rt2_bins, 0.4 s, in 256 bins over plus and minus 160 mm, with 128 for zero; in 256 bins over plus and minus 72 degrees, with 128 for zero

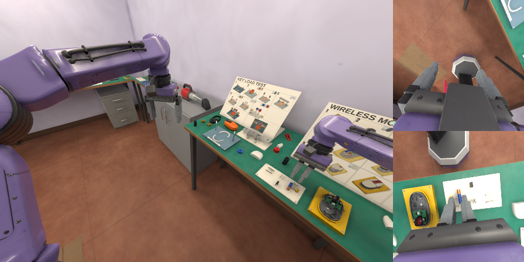R 520 -296 888, -27 20 -94, 59 81 0, 17. L 529 229 1083, 0 0 -100, 0 -100 0, 94. Base. Camera 135 20 1336, 78 18 -60, 22 -97 0

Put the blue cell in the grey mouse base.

0 128 128 127 128 128 128 208 128 128 128 128 128 128 0 128 128 128
